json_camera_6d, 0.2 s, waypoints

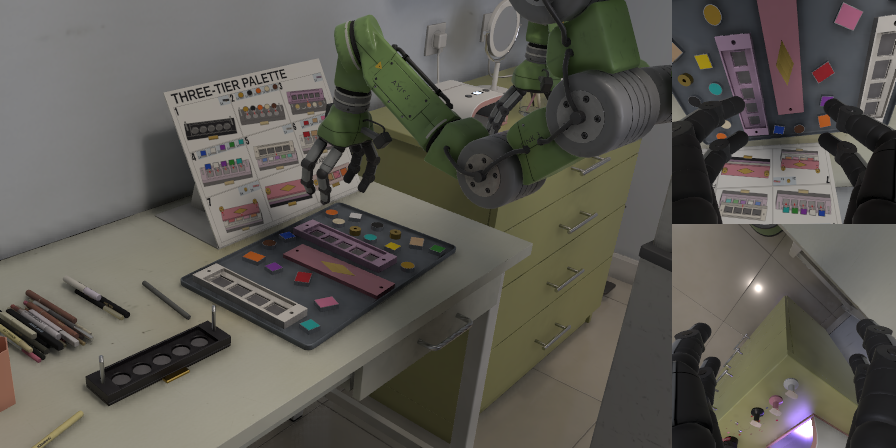R 392 -189 1603, -7 90 44, -100 -5 -5, 126, tips 18 -74 147, 18 74 147, -18 74 147, -18 -74 147. L 2 -64 1334, -15 85 51, -73 26 -64, 70, tips 18 43 145, 18 -43 145, -18 -43 145, -18 43 145. Base. Camera 695, 6 -90 -44
{"right": {"position": [0.392, -0.189, 1.603], "rotation": [0.018, 0.440, -0.898, -0.998, -0.051, -0.045], "gripper": 0.126, "thumb": [0.018, -0.074, 0.147], "index": [0.018, 0.074, 0.147], "middle": [-0.018, 0.074, 0.147], "ring": [-0.018, -0.074, 0.147]}, "left": {"position": [0.002, -0.064, 1.334], "rotation": [0.670, 0.466, -0.578, -0.728, 0.259, -0.635], "gripper": 0.070, "thumb": [0.018, 0.043, 0.145], "index": [0.018, -0.043, 0.145], "middle": [-0.018, -0.043, 0.145], "ring": [-0.018, 0.043, 0.145]}, "base": [0.000, 0.000, 0.000]}

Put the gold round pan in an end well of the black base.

{"right": {"position": [0.392, -0.189, 1.604], "rotation": [0.030, 0.441, -0.897, -0.998, -0.043, -0.054], "gripper": 0.126, "thumb": [0.018, -0.074, 0.147], "index": [0.018, 0.074, 0.147], "middle": [-0.018, 0.074, 0.147], "ring": [-0.018, -0.074, 0.147]}, "left": {"position": [0.008, -0.060, 1.338], "rotation": [0.671, 0.465, -0.577, -0.727, 0.261, -0.635], "gripper": 0.058, "thumb": [0.018, 0.036, 0.137], "index": [0.018, -0.035, 0.134], "middle": [-0.018, -0.035, 0.134], "ring": [-0.018, 0.035, 0.134]}, "base": [0.001, -0.001, 0.000]}
